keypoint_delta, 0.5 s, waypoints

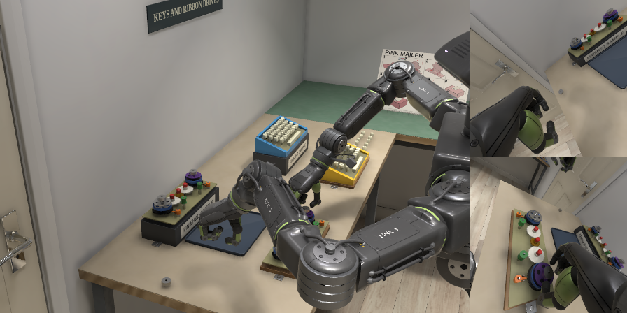R 209 798 1377, 1 100 0, -86 1 -52, 21, tips 16 21 106, 17 72 108, 7 43 74, -10 40 66, -22 39 60. L -33 687 1032, 1 100 0, 92 0 -39, 11, tips 17 -28 106, 18 -66 108, 6 -43 74, -10 -40 66, -21 -39 59. Base. Camera 1687, 0 41 91, 100 0 0

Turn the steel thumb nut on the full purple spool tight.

R499500499482501511519501488t501499501i500501500m500499498r500500500l500500500 L500500500504501497496501501t500501500i500500500m500500499r500500500l501500500 B500500500
